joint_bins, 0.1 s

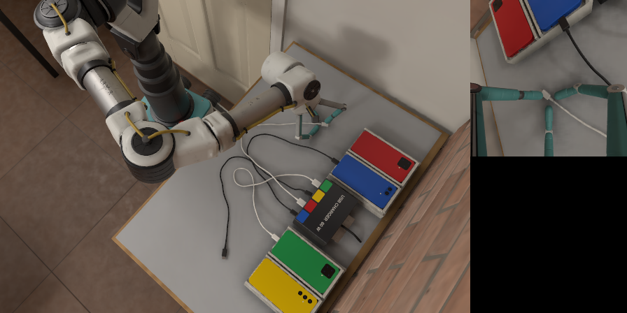R joints 96 29 -98 95 -112 62 49, 648 23 -8, 43 19 -88, -80 -36 -47, 24, tips 0 -19 168, 16 9 167, -16 10 167. Torso joints 265. Camera 718 -477 955, -24 28 -93, 85 52 -6

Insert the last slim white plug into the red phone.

128 128 128 128 128 128 128 36 128 128 128 128 128 128 128 128 128 128
